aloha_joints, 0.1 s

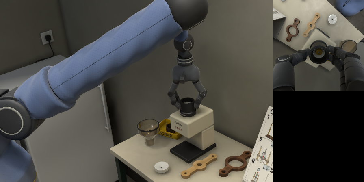R joints -9 119 -7 110 -64 21 36, 557 -691 240, 0 0 -100, 18 98 0, 49, tips 0 -37 176, 15 36 178, -15 35 178. Torso joints 667. Camera -823 -811 1008, 87 21 -45, 17 -98 -12
[-0.149, 2.081, -0.118, 1.922, -1.121, 0.371, 0.630, 0.32, 0.000, -0.037, 0.176, 0.015, 0.036, 0.178, -0.015, 0.035, 0.178, 0.667]

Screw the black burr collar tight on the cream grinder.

[-0.146, 2.061, -0.101, 1.920, -1.147, 0.363, 1.010, 0.23, 0.000, -0.021, 0.172, 0.015, 0.024, 0.176, -0.015, 0.024, 0.176, 0.667]
